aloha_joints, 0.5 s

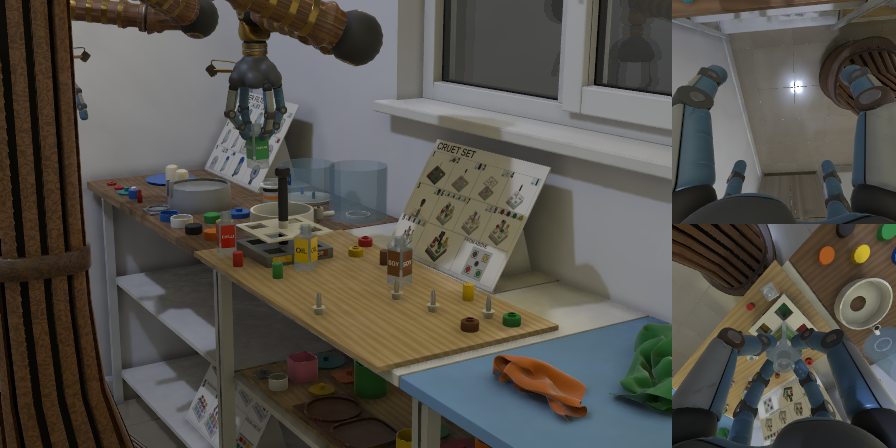R joints 18 66 -94 118 67 -98 97, 458 85 307, 0 -1 -100, 100 4 0, 36, tips 0 -27 178, 27 0 178, 0 28 178, -28 0 178. L joints 21 68 101 131 -66 -97 -21, 111 655 309, 0 0 -100, 66 -75 0, 195, tips 0 110 179, 110 0 179, 0 -110 179, -110 0 179. Torso joints 559. Base. Camera -548 -2062 698, 48 84 -25, 87 -49 0
[0.358, 1.187, 1.755, 2.281, -1.156, -1.685, -0.360, 1.00, 0.000, 0.110, 0.179, 0.110, 0.000, 0.179, 0.000, -0.110, 0.179, -0.110, 0.000, 0.179, 0.314, 1.154, -1.640, 2.055, 1.168, -1.708, 1.687, 0.19, 0.000, -0.027, 0.178, 0.027, 0.000, 0.178, 0.000, 0.028, 0.178, -0.028, 0.000, 0.178, 0.559, 0.000, 0.000, 0.000]

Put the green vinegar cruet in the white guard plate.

[0.359, 1.188, 1.754, 2.281, -1.157, -1.686, -0.360, 1.00, 0.000, 0.110, 0.179, 0.110, 0.000, 0.179, 0.000, -0.110, 0.179, -0.110, 0.000, 0.179, 0.331, 1.054, -1.799, 1.941, 1.004, -1.564, 1.672, 0.11, 0.000, -0.014, 0.171, 0.005, 0.000, 0.166, 0.000, 0.009, 0.168, -0.008, 0.000, 0.167, 0.559, 0.000, 0.000, 0.000]
